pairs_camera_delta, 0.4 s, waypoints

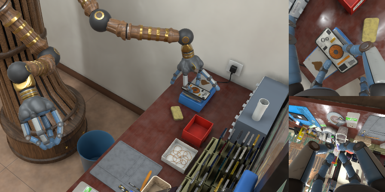R -347 173 1104, 40 92 2, 92 -40 8, 25, tips 0 -23 179, 22 0 179, 0 22 179, -22 0 179. L 261 -51 1582, 23 82 51, -57 55 -62, 52, tips 0 35 179, 134 0 167, 0 -36 179, -133 0 167. Camera 1922, 8 -70 -71

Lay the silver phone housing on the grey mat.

R: position x=+0 y=+0 z=-1 grip=-1 index index_x=+0 index_y=+0 index_z=+0 middle middle_x=+0 middle_y=+0 middle_z=+0 ring ring_x=+0 ring_y=+0 ring_z=+0 | L: position x=+1 y=-17 z=-17 rotation rx=+0.7 ry=+0.1 rz=+0.1 grip=-15 thumb thumb_x=+0 thumb_y=-13 thumb_z=-6 index index_x=-6 index_y=+0 index_z=+4 middle middle_x=+0 middle_y=+20 middle_z=-9 ring ring_x=+7 ring_y=+0 ring_z=+4
